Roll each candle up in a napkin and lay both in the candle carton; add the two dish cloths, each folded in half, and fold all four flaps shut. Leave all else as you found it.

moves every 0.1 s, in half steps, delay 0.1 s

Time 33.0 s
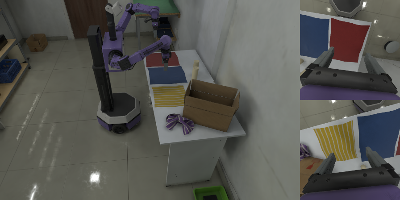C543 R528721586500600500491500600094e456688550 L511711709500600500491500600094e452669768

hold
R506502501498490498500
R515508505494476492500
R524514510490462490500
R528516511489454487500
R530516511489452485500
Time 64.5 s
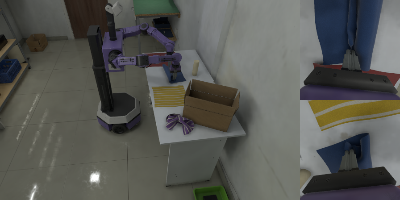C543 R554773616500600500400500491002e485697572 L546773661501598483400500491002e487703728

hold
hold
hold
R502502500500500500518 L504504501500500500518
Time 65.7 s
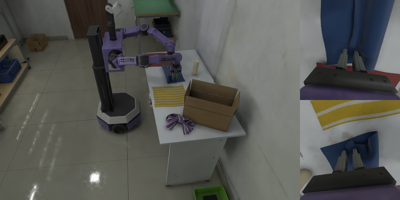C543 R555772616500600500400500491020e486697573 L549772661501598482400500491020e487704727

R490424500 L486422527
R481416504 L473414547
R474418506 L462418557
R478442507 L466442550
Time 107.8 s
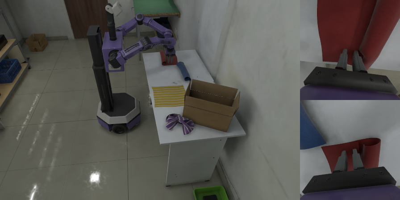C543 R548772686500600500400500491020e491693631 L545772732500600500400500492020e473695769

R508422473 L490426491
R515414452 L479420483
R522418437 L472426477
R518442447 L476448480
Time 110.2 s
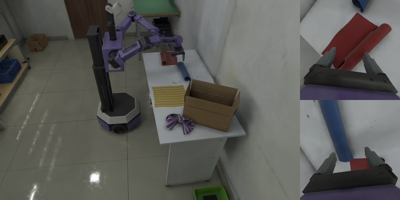C543 R566753657512599502402512487088e489683613 L537757718551583476426528438085e452695789

R520500474501498494500 L492498480475468474500
R518500475501498496500 L494500480475468474500
R518502475501498496500 L494502482476470472500
R518502475 L494502482476470472500
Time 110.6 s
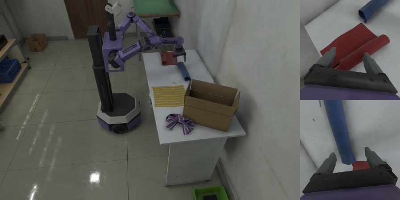C543 R569753653515599503402515486088e490683610 L536757715566571476442528423085e449698792

R517504477499498496500 L494500482476470472500
R517506479 L493500484476468472500
R517508479499498496500 L493502484476468472500
R515508481 L493502486476468472500
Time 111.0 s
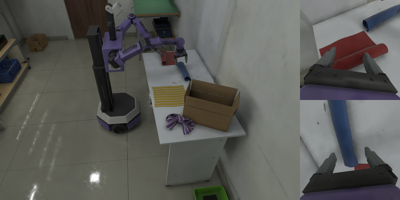C543 R572754649516599503403517485088e490684609 L535757712579557480460525412085e450702793

R515508481501500496500 L493502484476470472500
R514508483 L493502484476470472500
R514510483501500496500 L493504486476470470500
R511510486 L492506488476470470500
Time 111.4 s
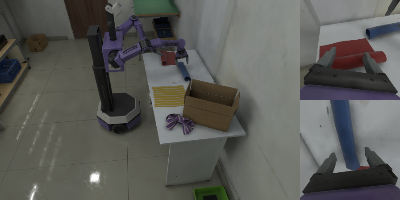C543 R574755646518598503403518485088e491686607 L534757710590543488479517404085e455706791

R511512488501498496500 L492506488476468472500
R509512490 L492506488476468472500
R509512490501498496500e502502498 L492506488476470472500
R506510493 L494504492482478480500
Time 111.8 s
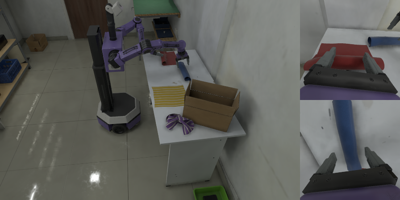C543 R576757645520598503403520484088e491687606 L533758708596528499498506400085e464709785

hold
L498500500
hold
hold
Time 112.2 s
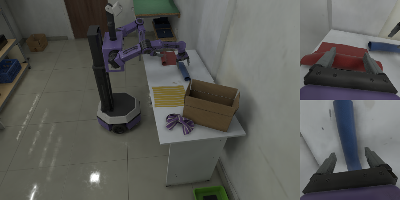C543 R577758644521598504404521484088e491687606 L532759707598521505505500400085e470711780

hold
L502508500
L502516500
L502522500
L502520498
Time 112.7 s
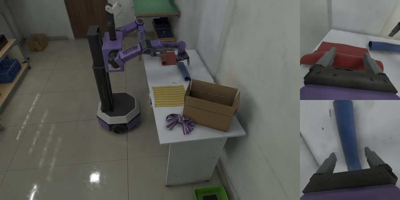C543 R577758644521598504404521484088e491687606 L533760707598521505505500400085e470711779

L508514500
L516508502
L524508503
L528508504
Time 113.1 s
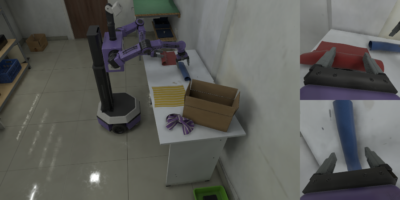C543 R576758644521598504404521484088e491687606 L534761707598520505505500400085e471712779

L528508504
R502500500 L528510504
L536512504
L544514504
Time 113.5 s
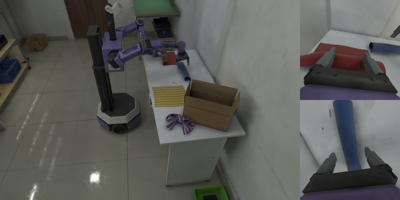C543 R577758644521598504404521484088e491687606 L538761707598519505505500400085e471712779

L552514506
L554514506
L556514505
L556516505
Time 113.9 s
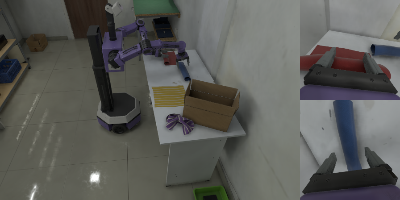C543 R577758644521598504404521484088e491687606 L546762708598519505505499400085e472713778

L558518505
L558522505
L558522505
L556524505
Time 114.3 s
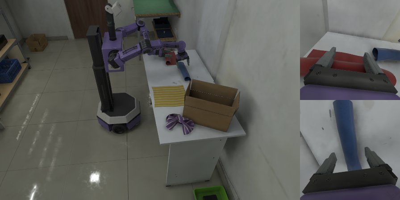C543 R576758644521598504404521484088e491687606 L555762708598519505505500400085e473714776

L556522505
L552518506
L538516505
hold
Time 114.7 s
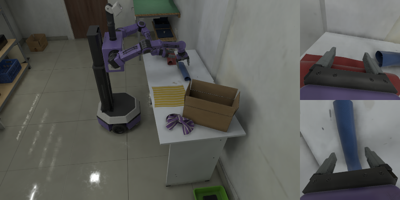C543 R577758644521598504404521484088e491687606 L563763709598520505505500400085e475716774

hold
hold
hold
R502508502 L500504502
R503516503 L498496502
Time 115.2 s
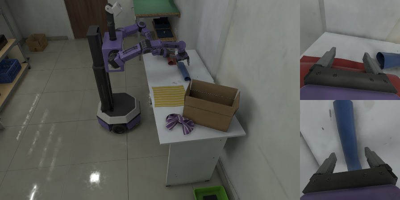C543 R577758644521598504404521484088e491687606 L565763709598521505505500400085e476716773

R505524503 L498488502
R507528504 L494480501
R507530504 L486472499
R507534504 L474468498
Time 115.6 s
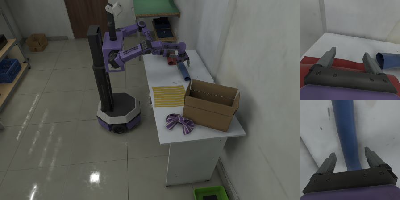C543 R578761644520598504404521484088e492688607 L565762709598521505505500400085e475715773

R506538501 L462470497
R508540502 L453476498
R508536500 L447486498
R508534502 L445494498
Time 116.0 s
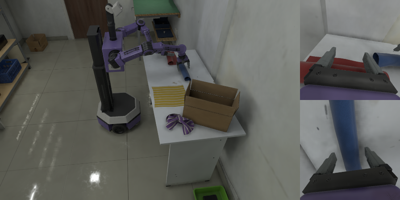C543 R579767645520598504404521484088e494692608 L559757709598521505505500400085e473713776

R506530501 L443500497
R504528501 L443500497
L458500497
hold
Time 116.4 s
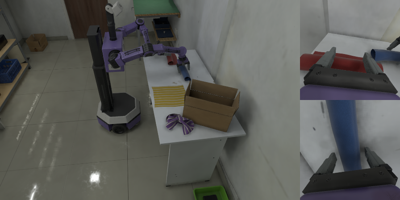C543 R580772645520598504404521484088e495695608 L550757708598521505505500400085e471711778

hold
R500502500
hold
hold
R500500500500500500460
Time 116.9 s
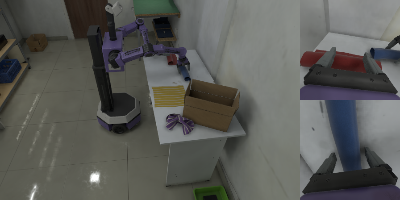C543 R580773645521598504404521484088e495696608 L548757708598521505505500400085e471711778

R500500500500500500460
R500500500500500500460
R500500500500500500460
R500500500500500500490
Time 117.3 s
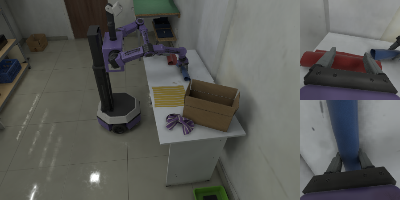C543 R580773645521598504404521484049e495696608 L548757708598521505505500400085e471711778

R500500500500500500490
R500500500500500500490
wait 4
R500490498
R498480498
R499470494
R500462492
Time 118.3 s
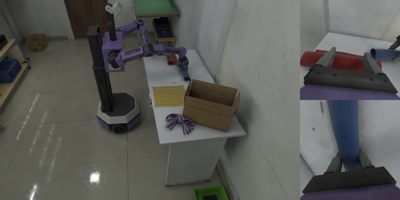C543 R580772645521598504404521484049e495695608 L548757708598521505505500400085e471711778

R496454483
R489448475
R482444463
R473442455
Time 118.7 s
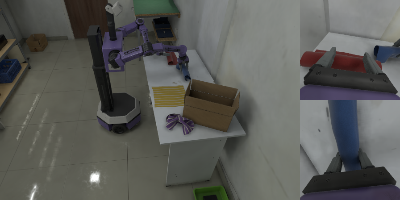C543 R580766643521598504404521484049e494692606 L548757708598521505505500400085e471711778

R469444448
R465450447
R461454444e464452453
R458458441e458452451
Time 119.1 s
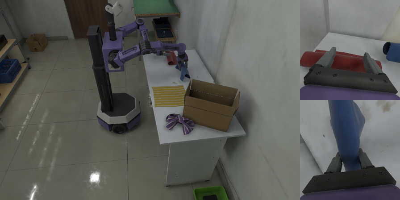C543 R575758635521598504404521484049e489684599 L548757708598521505505500400085e471711778

R451460438
R449466437
R459476454
R478486472
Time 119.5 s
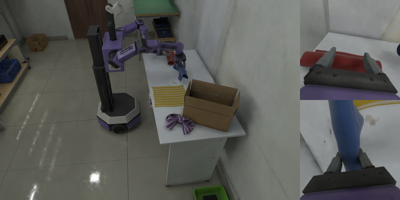C543 R568751626521598504404521484049e482677591 L548757708598521505505500400085e471711778

hold
hold
hold
R498498500
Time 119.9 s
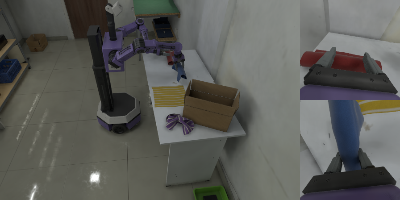C543 R566750622521598504404521484049e480675587 L548757708598521505505500400085e471711778

hold
hold
hold
hold
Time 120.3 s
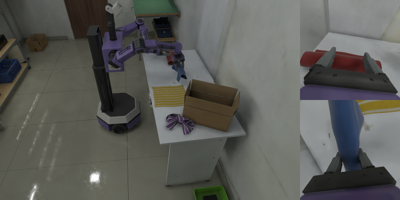C543 R566750622521598504404521484049e480675587 L548757708598521505505500400085e471711778

hold
hold
L492510500
L487520501
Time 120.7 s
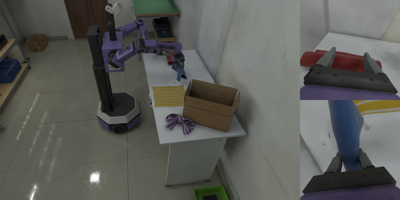C543 R566750622521598504404521484049e480675587 L548757708598521505505500400085e471711778

L487528501
L496528501
L508518502
L516508502
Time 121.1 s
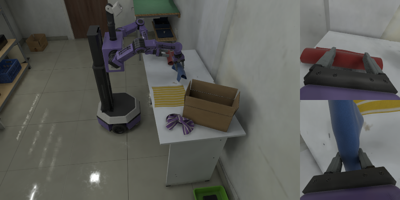C543 R566750622521598504404521484049e480675587 L547761708598521505505500400085e472712778

L522500501
L524496501
L528498502
L528500502
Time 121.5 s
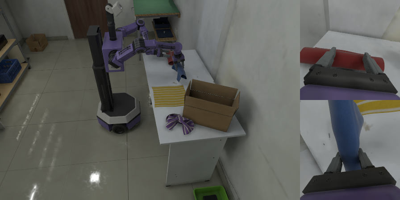C543 R565750622521598504404521484049e480675587 L550761708598521505505500400085e472713777

L528502502
L528504502
L536506502
L547508502
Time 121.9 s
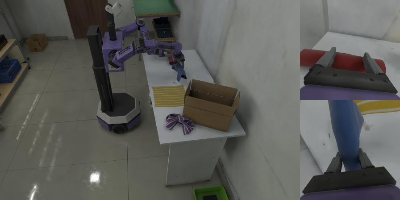C543 R565750622521598504404521484049e480675587 L554761709598520505505500400085e473713776

L555510502
L559512503
L559512503
L559512503
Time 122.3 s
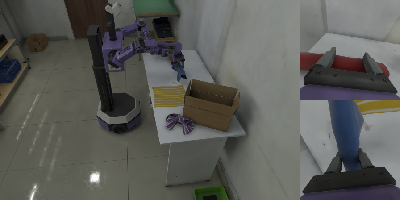C543 R565750622521598504404521484049e480675587 L562761709598520505506500400085e475714774

L557512503
L556512505
L559514503
L558516505
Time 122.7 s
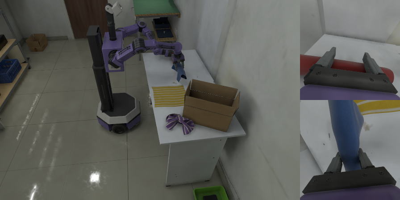C543 R565750622521598504404521484049e480675587 L571762709598520505506500400085e477716771

L561516504
L556518505
L542518503
hold
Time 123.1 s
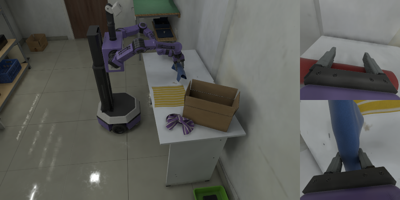C543 R565750622521598504404521484049e480675587 L580763710598521505506500400085e479718768

hold
hold
hold
hold
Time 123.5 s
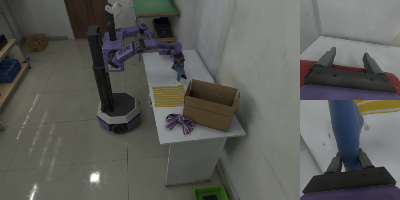C543 R565750622521598504404521484049e480675587 L583763710598521505505500400085e480719766

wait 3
L498502500
L498494500
L496484501498498500500
L496474501493494503500
L491464502484486507500
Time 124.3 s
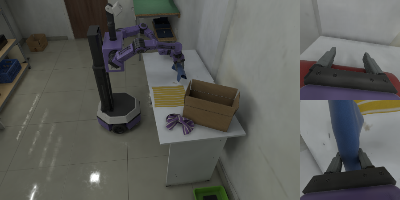C543 R566750622521598504404521484049e480675587 L583763710598522505506500400085e480718767

L487460503477480513500
L483460504469474518500
L481460504466472521500
L479466503466470521500
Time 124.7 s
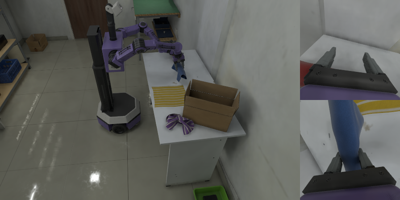C543 R566750622521598504404521484049e480675587 L581757710596527511515490402085e480715767

L477470501466470521500
L477480501466470521500
L477488501464470523500
L477494501464468523500
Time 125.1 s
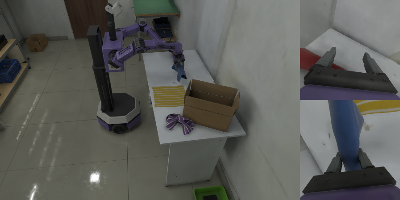C543 R566750622521598504404521484049e480675587 L578752711589541520532475409085e480711765

L477496501464468523500
L477498501466468521500
L479498501466470521500
L478500499466470521500
